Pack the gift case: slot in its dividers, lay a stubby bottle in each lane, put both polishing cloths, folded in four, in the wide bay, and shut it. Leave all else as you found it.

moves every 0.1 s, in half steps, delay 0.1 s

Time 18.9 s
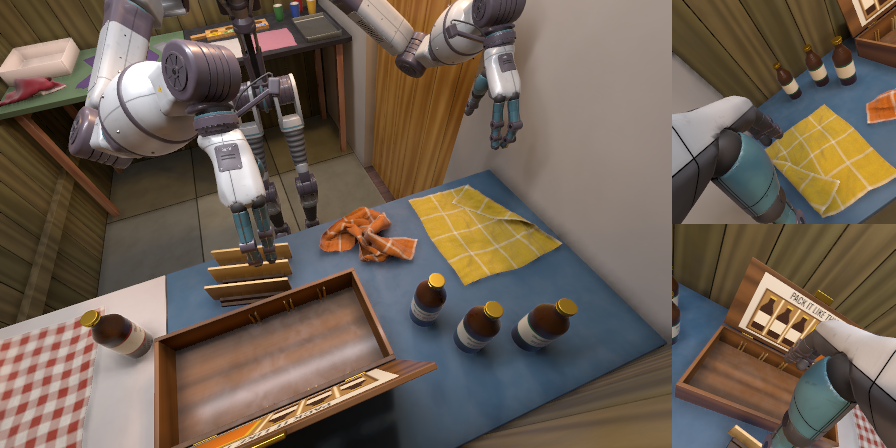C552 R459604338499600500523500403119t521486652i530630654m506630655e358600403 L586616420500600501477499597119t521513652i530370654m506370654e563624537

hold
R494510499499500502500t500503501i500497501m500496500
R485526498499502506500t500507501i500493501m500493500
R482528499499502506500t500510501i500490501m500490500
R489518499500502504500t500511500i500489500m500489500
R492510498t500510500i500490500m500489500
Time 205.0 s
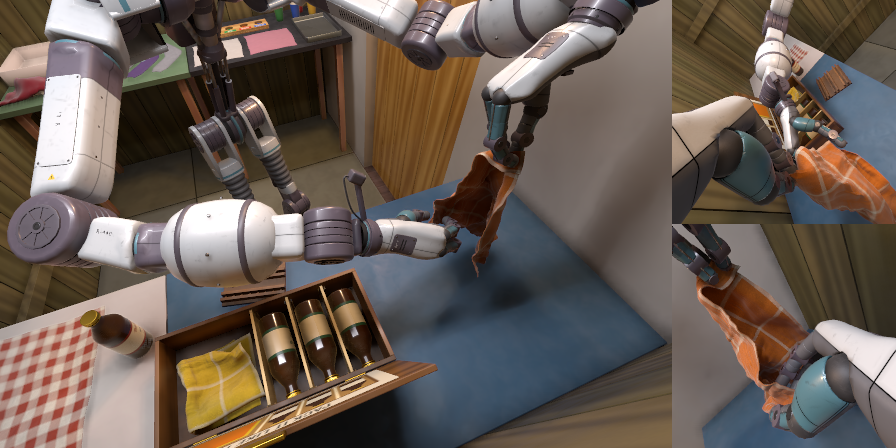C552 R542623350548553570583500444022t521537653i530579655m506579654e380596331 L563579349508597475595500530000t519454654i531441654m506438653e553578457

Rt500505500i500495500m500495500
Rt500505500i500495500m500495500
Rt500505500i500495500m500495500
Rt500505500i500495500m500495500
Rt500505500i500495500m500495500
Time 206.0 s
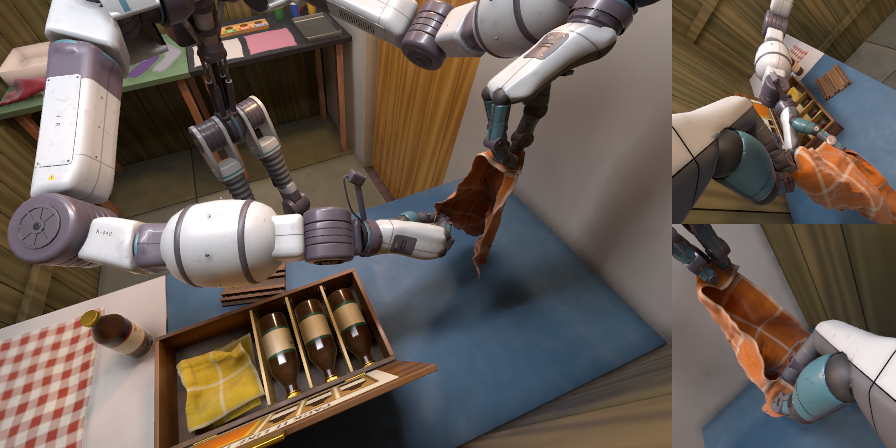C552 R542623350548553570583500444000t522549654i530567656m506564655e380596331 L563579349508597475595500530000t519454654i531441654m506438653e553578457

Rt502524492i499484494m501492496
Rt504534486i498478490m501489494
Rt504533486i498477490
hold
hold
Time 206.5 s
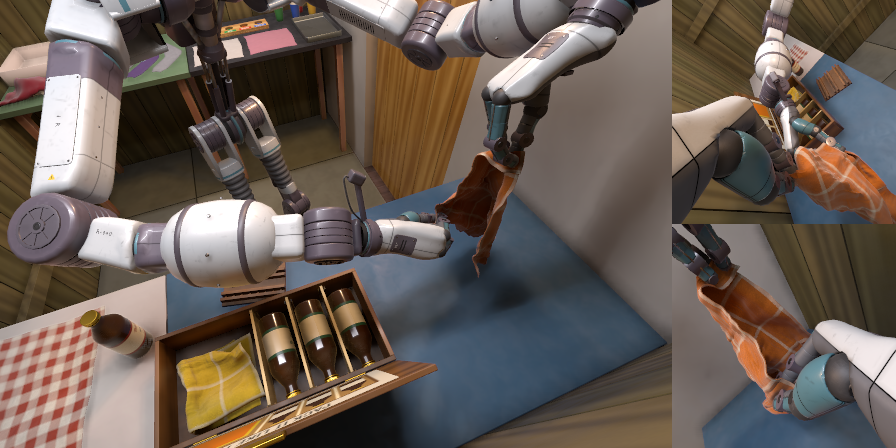C552 R542623350548553570583500444000t522552654i532565656m505562655e380596331 L563579349508597475595500530000t519454654i531441654m506438653e553578457

hold
hold
hold
hold
hold
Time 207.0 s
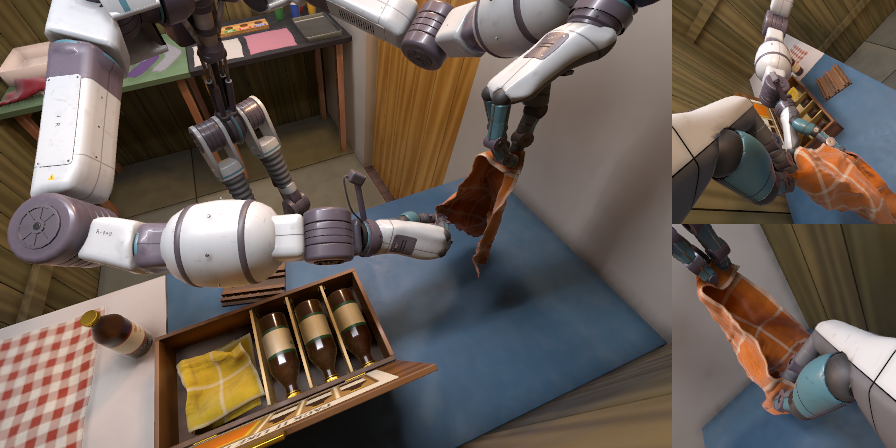C552 R542623350548553570583500444000t521552654i530565656m505562655e380596331 L563579349508597475595500530000t519454654i531441654m506438653e553578457

hold
hold
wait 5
R498498499496502503500 L507502499499494502500
R497496496493504505500 L515504497498486503500
R496490495491506509500 L524506495500476504500
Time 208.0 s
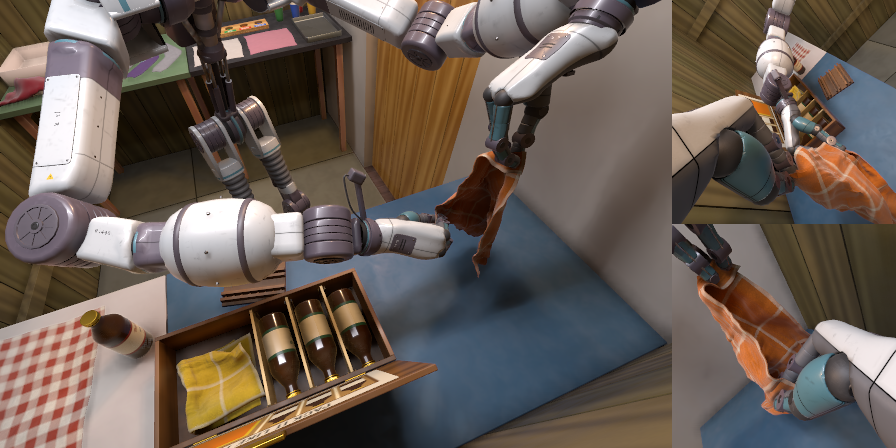C552 R542623349548555569582500443000t521552654i530565656m505562655e380596330 L564580349508597475594501533000t519454654i531441654m506438653e553578457

R493488496488506509500 L527508492499470506500
R492486493484508512500 L532508493496466507500
R493486492483510514500 L532510493496464507500
R494482490482510515500 L532510495499462506500
R494484490482510515500 L531512494499462506500
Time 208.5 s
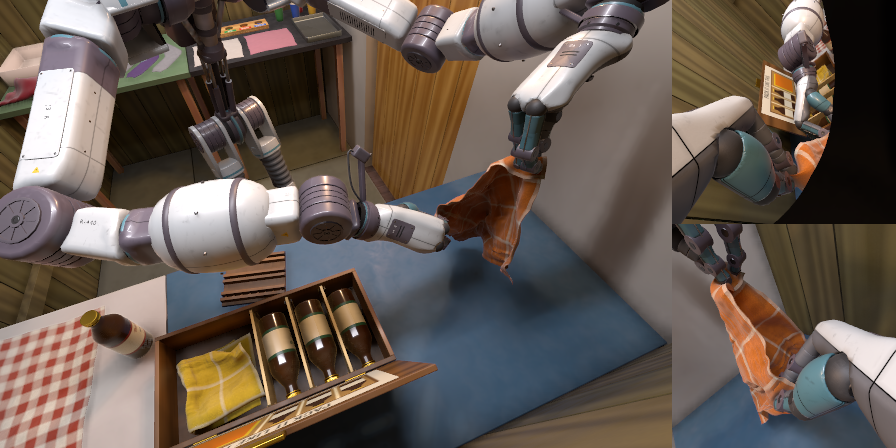C552 R540620347547568557577501436000t521552654i530565656m505562654e379590328 L572582347509597477580507560000t519454654i531440654m506438653e554581461

R496482486481510514500 L528512495496464507500
R496482486481510514500 L528514495496464507500
R499478486481510514500 L529512498496462507500
R501480487482510515500 L526514499496462507500
R503480486482510515500e527470492 L525516500497464505500
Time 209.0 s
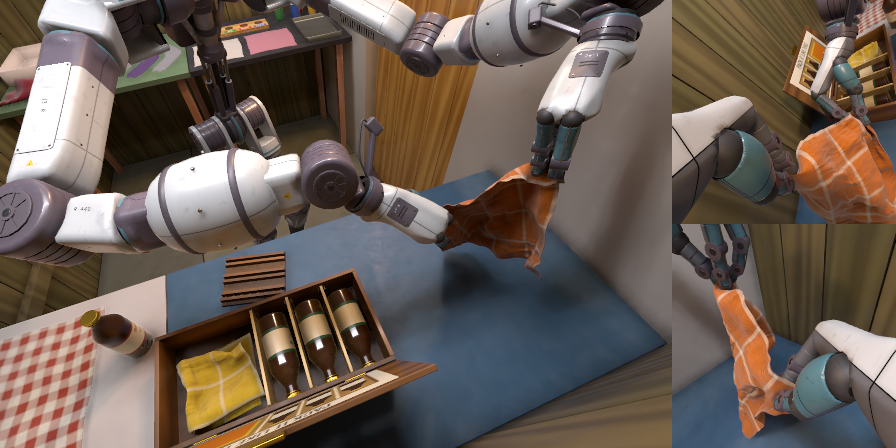C552 R539615342541582540571499429000t521552654i530566656m505561654e382584326 L579585346510597479554512583000t519454654i531440654m506438653e555587466

R504478484481510514500e530468492 L523516499497464505500
R506476481481510514500 L522516501496464507500
R506480481482510515500 L520520502498464508500
R509476480482510515500 L521516503499464506500
R510476478481512514500 L519514504497462505500
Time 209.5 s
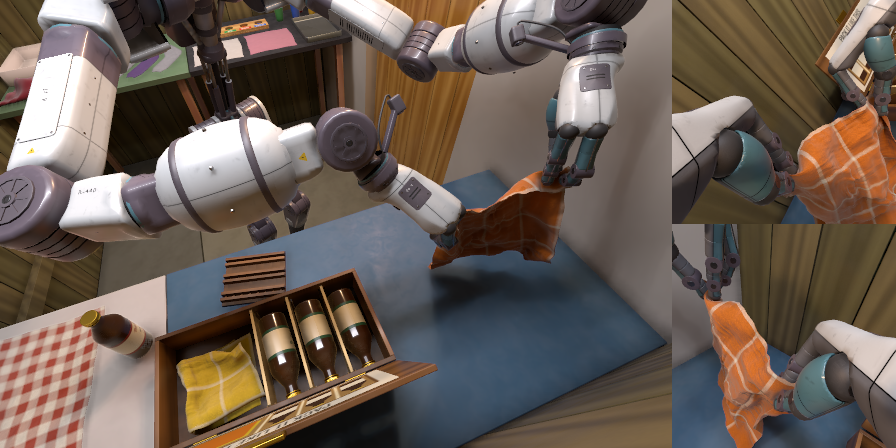C552 R540610336533592522564495423000t521552654i530566656m505561654e391577324 L585590346510598481522516596000t519454654i531440654m506438653e554593472

R510480478481512514500 L518518505496462507500
R512480479481510514500 L515518506496464507500
R512478475482510515500 L515514506499464506500
R514482476482510515500 L515518506499464506500
R515482474481510514500 L515516506497464505500
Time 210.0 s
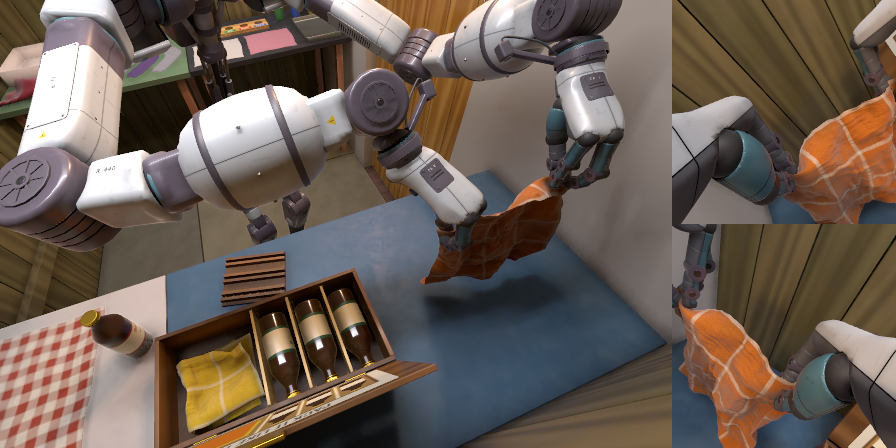C552 R542604329522598503557490418000t521552654i530566656m505561654e402570324 L590594348510598484487518598000t519454654i531440654m506438653e552599476

R514482476481510514500e545466505 L515516506497464505500
R513484477483510514500 L514514508498464508500
R511484481487508511500 L512512507499466506500
R508492486489506508500 L509514505500474504500
R506492490493504505500 L505510503499482502500e500506504
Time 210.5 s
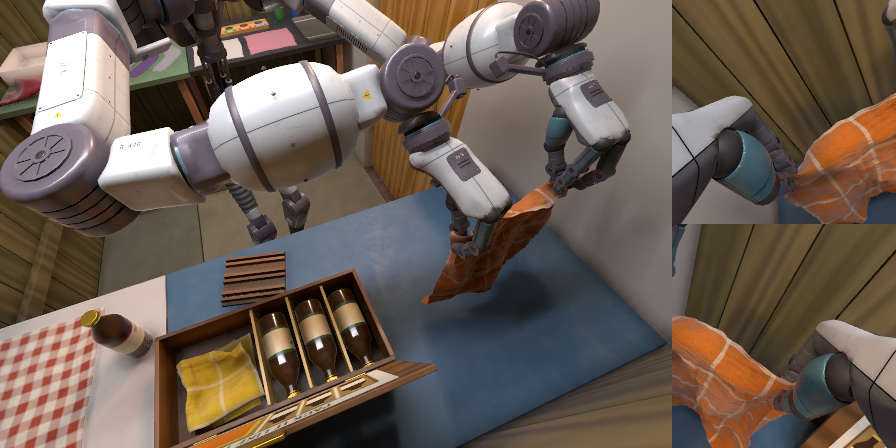C552 R545600323510599488551484416000t521552654i530566656m505561654e413563325 L594599350509598485456518588000t520454654i531440654m506438653e550603476

R503496495496502503500 L503502502
hold
R499500502 L499498502500500500500
hold
hold
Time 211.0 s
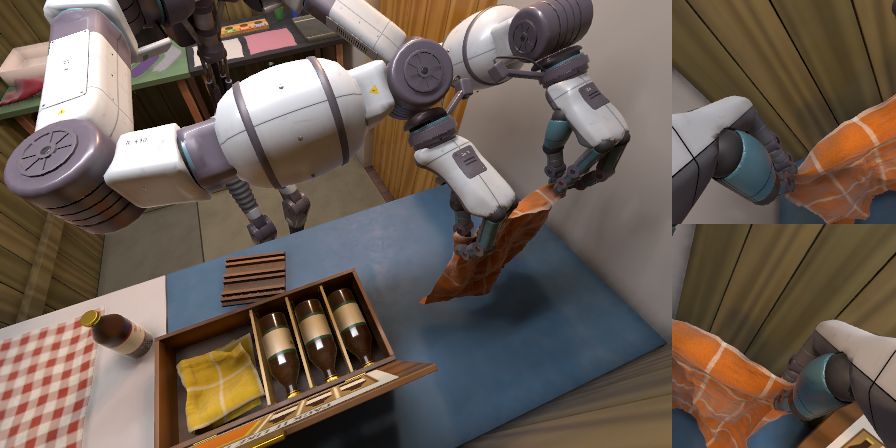C552 R546599322509598485551483415000t521552654i530566656m505561654e415562326 L594599350509598485451518585000t520454654i531440654m506438653e550604477

hold
hold
hold
hold
hold
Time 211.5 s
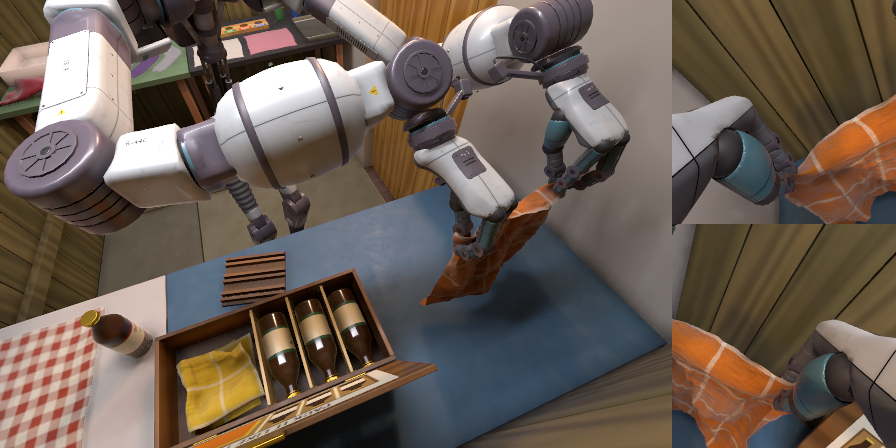C552 R546599322509598485551483415000t521552654i530566656m505561654e415562326 L594599350509598485451518585000t520454654i531440654m506438653e550604477

hold
hold
R498518499 L502520501
R496540503 L502540505
R488562514e490526501 L495560518
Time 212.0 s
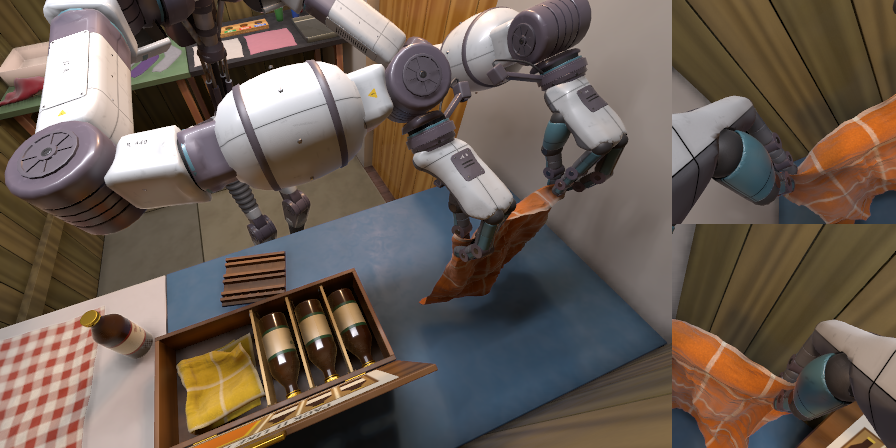C552 R545602322509598485551483415000t521552654i530566656m505561654e415563326 L595602351509598485451518585000t520454654i531440654m506438653e550605477

R480564528e486528501 L488564530
R473558540e483530502 L478560543
R468554549502500501500e485530503 L472554551502500501500
R470548550503502502500e487526502 L471548552503500502500
R470552550504502505500e491526504 L472550551505500503500
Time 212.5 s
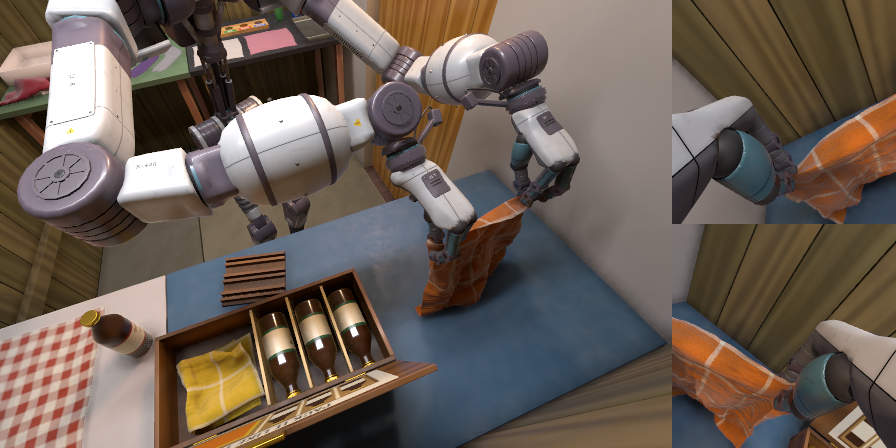C552 R539617331509599485550483415000t521552654i530566656m505561654e411571326 L589617361509599485451517585000t520454654i531440654m506438653e546615489

R471556548506500506500e490528506 L474556547507500504500
R471552548507500504500e488528505 L474554547507500504500
R471550548507500504500e490528506 L473552549506500506500
R470554550506500506500e492530507 L472554551506500506500
R471548548505500503500e492526507 L474548550507500504500
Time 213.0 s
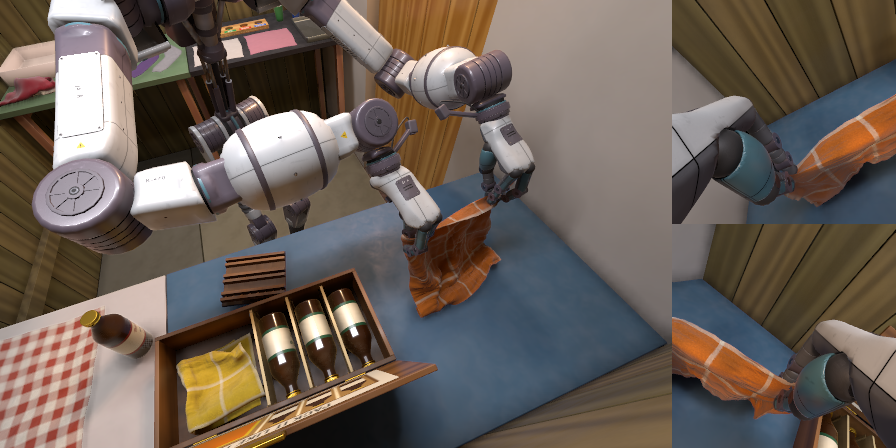C552 R531632344505599491551489414000t521552654i530566656m505561654e408578327 L581632374506599490450511586000t520454654i531440654m506438653e542623503

R471550548507500504500 L473550549507500504500
R470546550506500506500 L472546551507498504500
R468536553504500505500 L471536552507500504500
R466526557505500503500e494518506 L469528556505500503500
R464522556505500503500e495516504 L468522558505500503500
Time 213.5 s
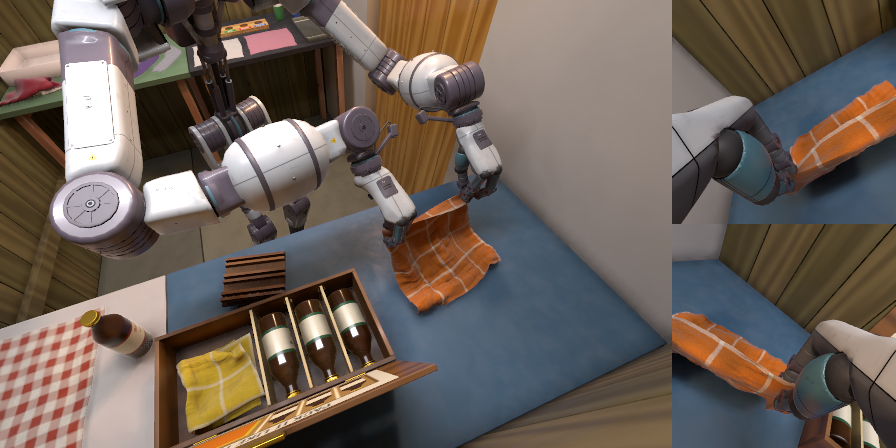C552 R523643358502600495551495414000t521552654i530566656m505561654e406586330 L573643388503600496450505586000t520454654i531440654m506438653e538627517

R466514557504500505500e497516505 L467516559505500503500
R466514557504500505500e499516506 L468512558505500503500
R472510546505500503500 L475508548505500503500
R478510536 L481510538
R488504518 L489504519
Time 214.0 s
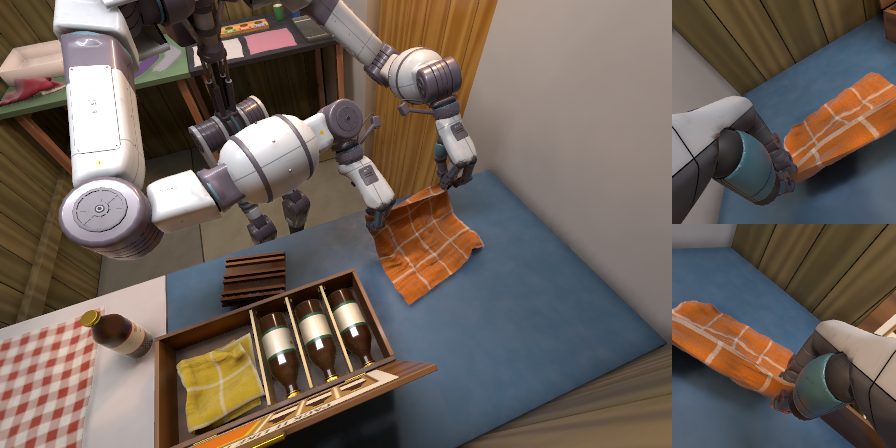C552 R514647373500600499551499414000t521552654i530566656m505561654e404590331 L565647403501600499449501586000t520454654i531440654m506438653e535628532

hold
L503500499
R501500498
hold
hold
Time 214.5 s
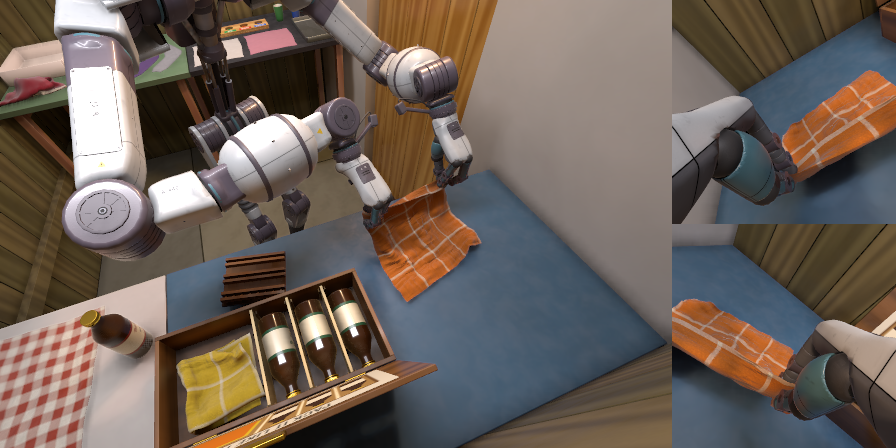C552 R513647374500600500551500414000t521552654i530566656m505561654e404591332 L564648404500600500449500586000t520454654i531440654m506438653e535628534

R510500483500496500500 L509500484500494500500
R521504463500492500500 L516504468500490500500
R532508438500488500500e488478489 L523512446500486500500
R541512422500486500500e487474486 L527520435500484500500
R545516415500486500500e488480489 L531524433500486500500
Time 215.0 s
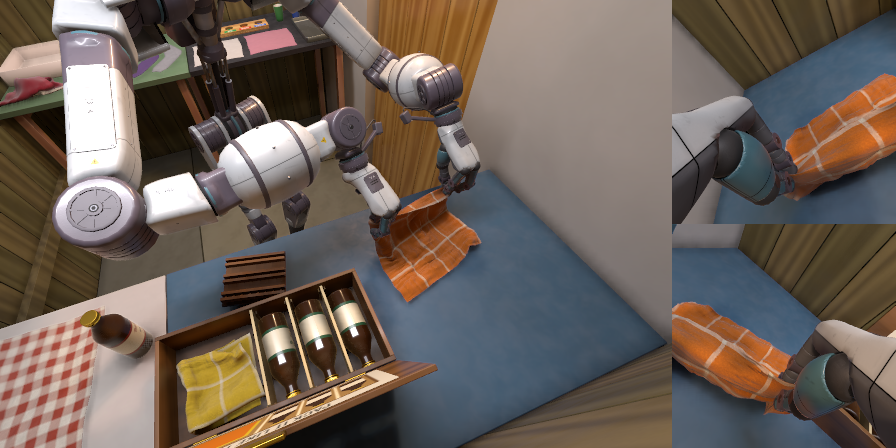C552 R518649366499600499557500418000t521552654i530566656m505561654e403589330 L567649396500600500443500582000t520454654i531440654m506438653e534630527

R541524420501488498500e492490493 L529528436500490500500
R537526427501492498500e495496497 L526528441
R533530433e502502501 L524530445499498497500
R531532440499498497500e505504503 L523532451
R527536444 L523534455
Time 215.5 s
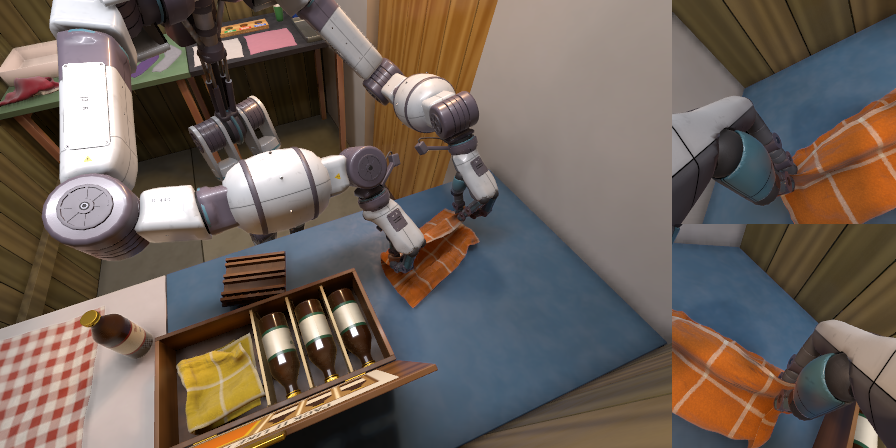C552 R528656346499600500563501422000t521552654i530566656m505561654e403587329 L575657380500600501438499578000t520454654i531440654m506438653e533632509

R526536450 L519534462
R521538459 L515534469
R515536469 L511532476
R513534477 L512530484
R511530485e509508505 L509528489
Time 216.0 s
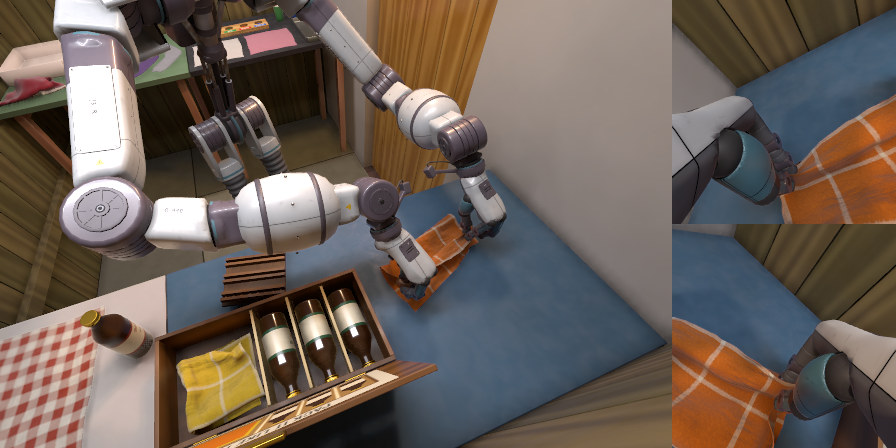C552 R533666336499600500563501422000t521552654i530566656m505561654e405590331 L579666372500600500438500578000t520454654i531440654m506438653e532633501

R509526489e509504505 L507524492
R504514493 L503514495
R500506496
hold
hold
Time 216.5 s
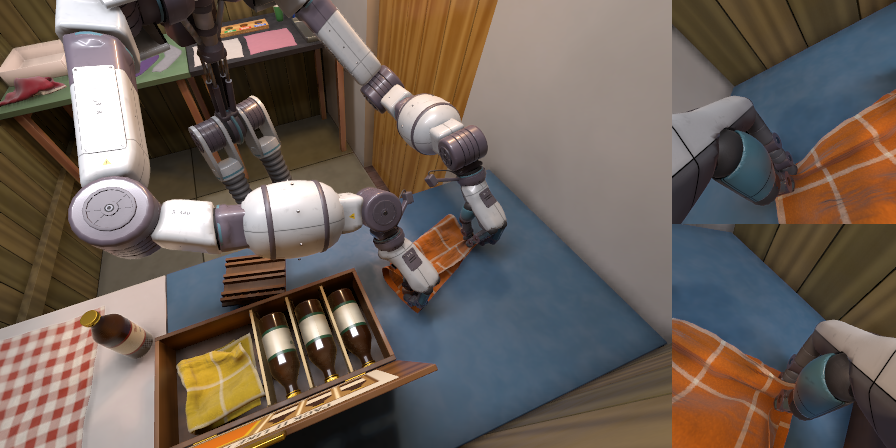C552 R535670334500600500563500422000t521552654i530566656m505561654e407591332 L580670370500600500438500578000t520454654i531440654m506438653e531633499

hold
R501500498t504530487i499477490 Lt505469487i497518491m500508496
R502496497t502517493i500490496m501500498 Lt504480493i498507497m500499499
R504496493t501490499i500512500m501512499 L500496500t502503498i499486501m500483501
R506496490t501477500i501523499m500528502 Lt502519500i500475501m501477501
R508496491t501469500i499524499m501524501 L502496501t503524501i499471500m500480501
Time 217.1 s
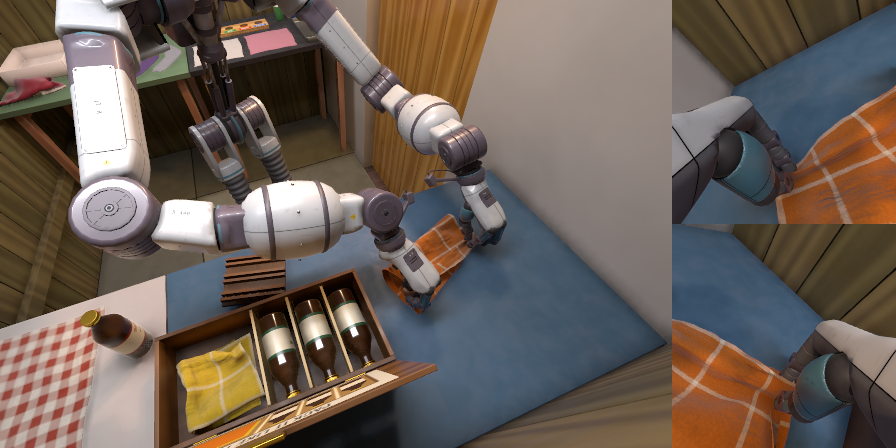C552 R536669333499600500563500422000t521551652i530570656m505568653e407591332 L580670370500600500438500578001t519453652i530434655m506430654e531633499

R508496491t500475500i500519499m501516500 L502498501t501521501m500484500
R507496492t499488500m501509499 L500496500t500508500i499490499m500491500
R506490494 L498492499i500498500
R504476497 L500478500
R502458501500496500500 L501462503
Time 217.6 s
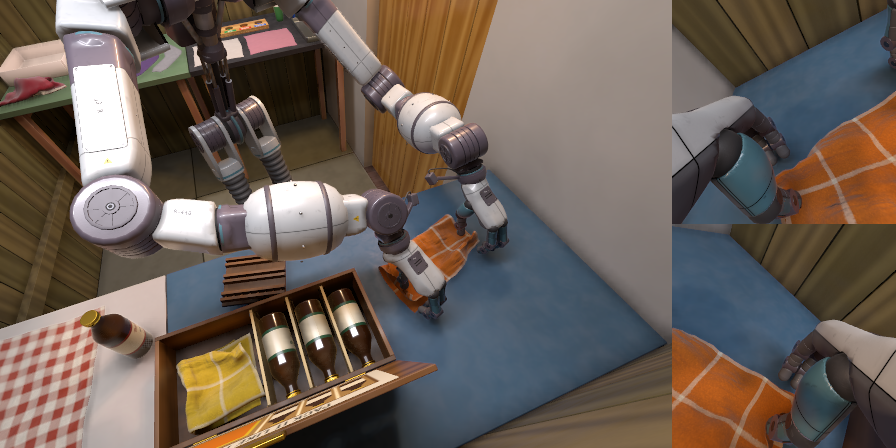C552 R537668331499600500563500422050t521522653i530593654m506593654e408590332 L580668370500600500438500578046t522475653i530409655m506409654e531633499

R501448510500484500500e491470483 L499442518
R503450515500472500500e487464481 L496432537
R505462519500466500500 L495436562
R508474523500464500500 L494448579
R507486525502462501500 L495458591
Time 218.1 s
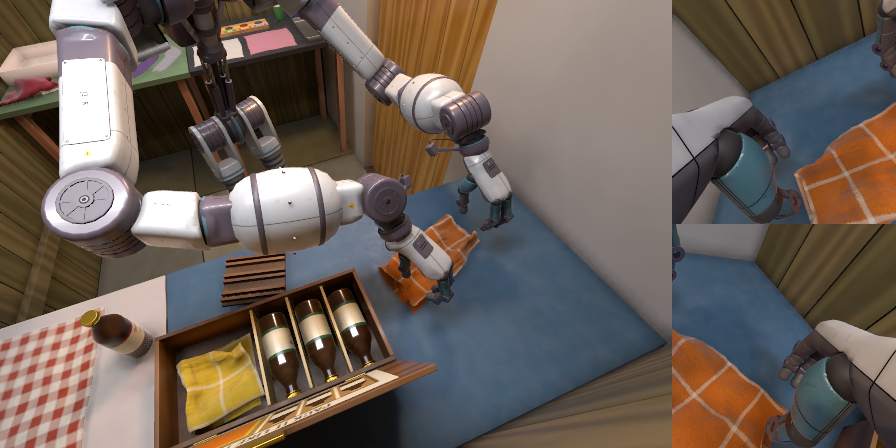C552 R538656334500600499578500437050t521522653i530593654m506593654e406583329 L579653380501600500438501578046t521475653i530409655m506409654e535630505

R506490522502462501500 L494458593
R507490520500462500500 L492456592498500499500e511482591
R507492520501462498500 L490458591497502498500
R509492521503464499500e503478495 L489458593495504497500
R508496523502464501500e507478495 L489460593493504496500
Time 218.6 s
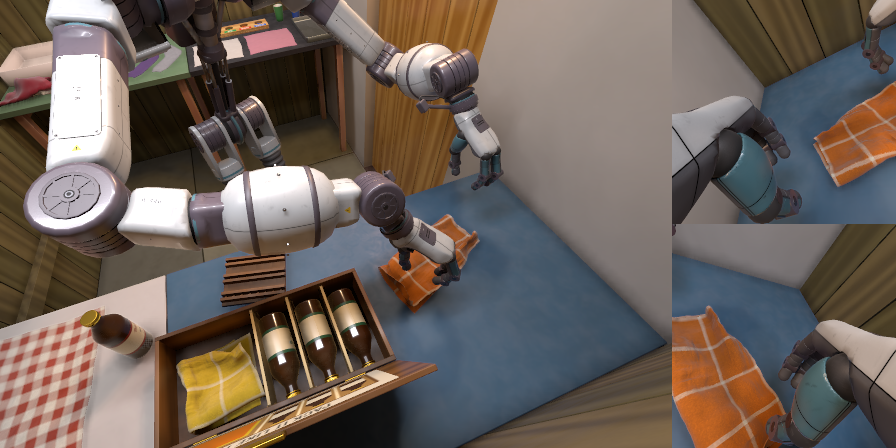C552 R540653340499600499595500469050t521522653i530593654m506593654e404579327 L577641404503600497438504579046t521475653i530409655m506409654e537627529

R511498525502462501500e511482497 L488460594491504495500
R511502525502462501500e514488499 L487462593491504495500
R513500521500464500500 L489460590492504493500
R513502521500464500500 L489466581492504493500
R512506523502462501500 L491474561
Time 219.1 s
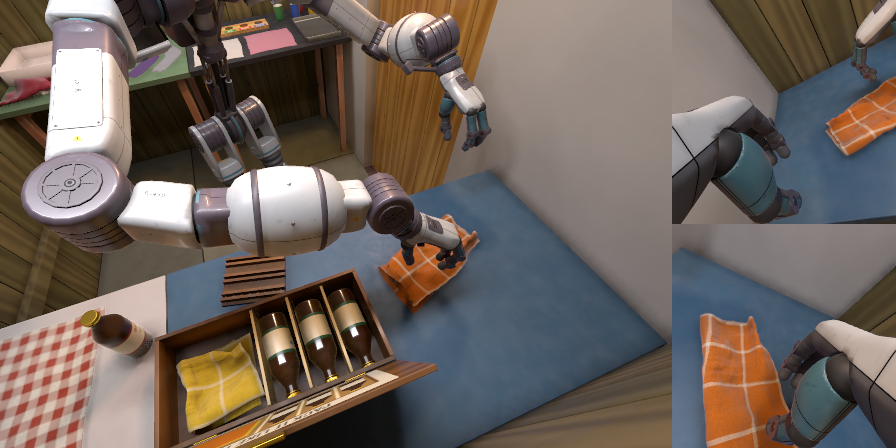C552 R543653346499600499600501503050t521522653i530593654m506593654e407575326 L574630428509599489442514580046t521475653i530409655m506409654e534619559

R514508524503462499500 L494482543497502498500
R515510522500462500500 L500492521
R515514522500462500500
R517512523500462500500 L501500498
R517514523502464501500
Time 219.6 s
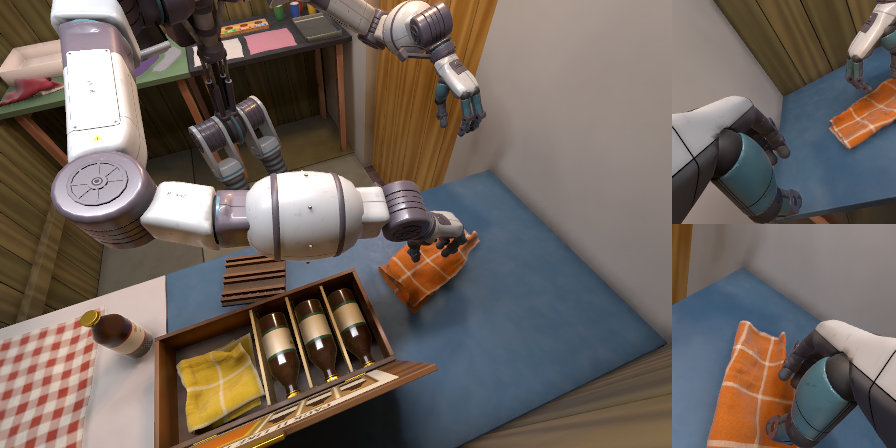C552 R547656353499600499592501538050t521522653i530593654m506593654e414577329 L573627436511598486443518580046t521475653i530409655m506409654e531613571

R517512523502464501500e539512520
R513510521500466500500
R511506518498474499500
R507508513499482502500
hold
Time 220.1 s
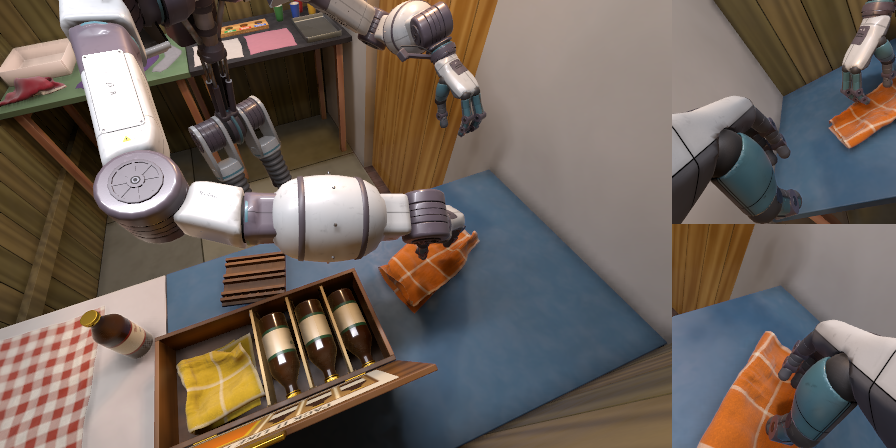C552 R551659359499600499577501563050t521522653i530593654m506593654e423581334 L573627436510598486443517580046t521475653i530409655m506409654e531613571

R502500501500498500500
hold
hold
R501514498
R503530499
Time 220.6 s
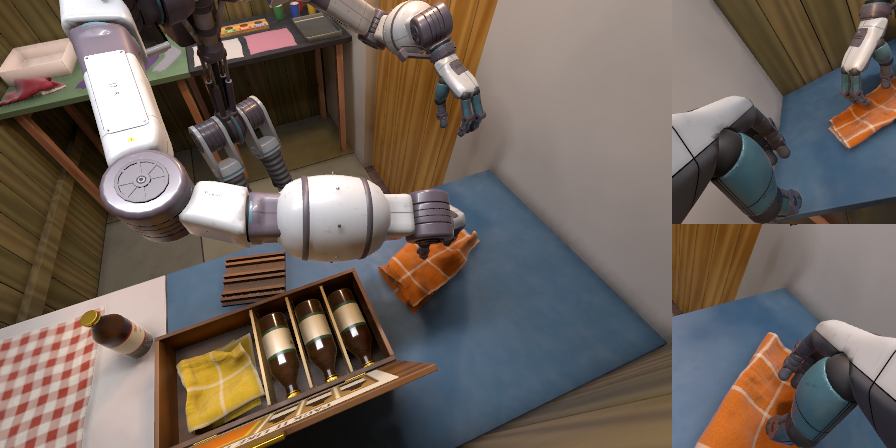C552 R551659359499600499576502565050t521522653i530593654m506593654e425581335 L573627436510598486443517580046t521475653i530409655m506409654e531613571

R503544499
R505546498500502500500
R503538499
R500528500
R500520500e504504505
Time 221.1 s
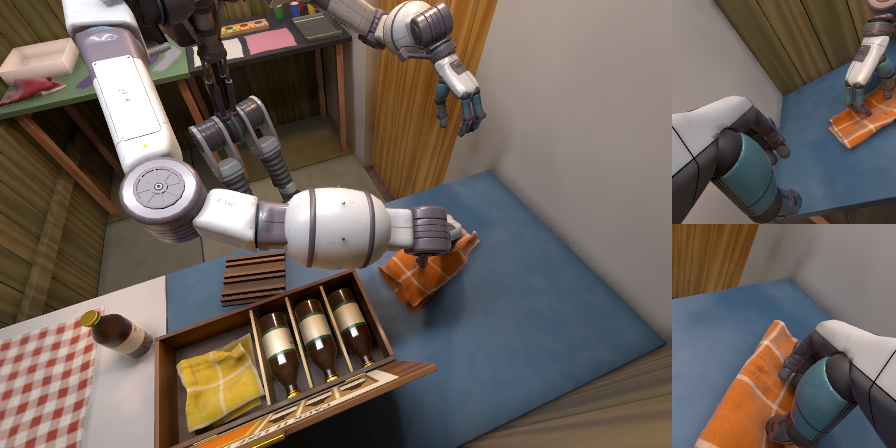C552 R552669359498600499577502564050t521522653i530593654m506593654e426587338 L573627436510598486443517580046t521475653i530409655m506409654e531613571

R500516500
R498512499
hold
Rt501501500m499501501
hold
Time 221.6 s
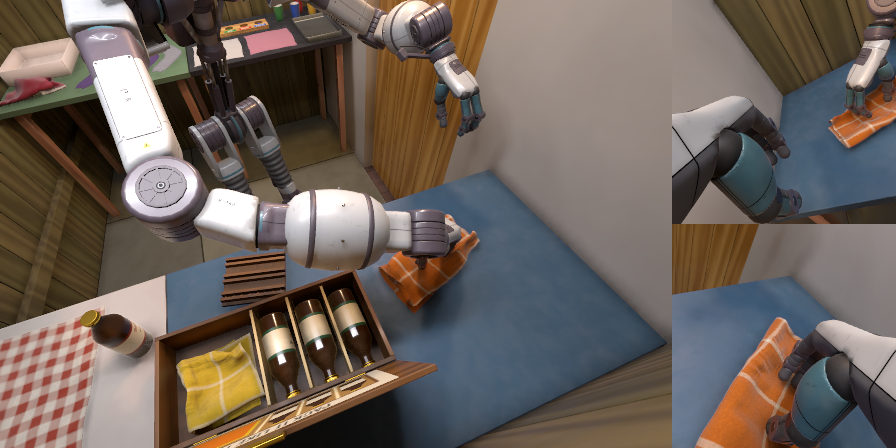C552 R552671359499600499577501564050t521522653i530593654m506593654e427588338 L573627436510598486443517580046t521475653i530409655m506409654e531613571

Rt501504500i500499501m500499501
R500510500t500506500i500496500m500496500
R500508500m500495500
Rt500505500i500494500m500495500
R499508497t500505500m500495500
Rt500505500i500496500m500496500
